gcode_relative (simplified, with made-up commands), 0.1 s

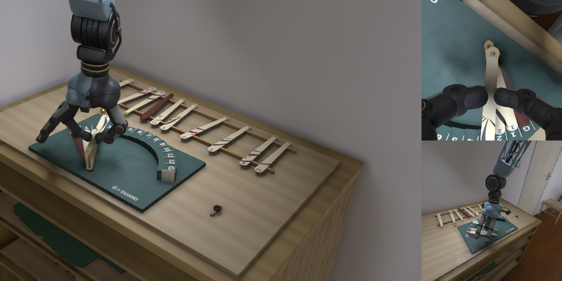R 559 -11 855, -5 6 -100, -56 82 7, 6, tips 0 -17 158, 30 111 167, 0 13 160, -30 111 168. Camera -65 -796 1472, 69 49 -52, 61 -79 7

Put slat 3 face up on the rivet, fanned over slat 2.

G91 G1 X-0.3 Y-0.7 Z-2.1 A0.0 B0.0 C0.0 S0.0
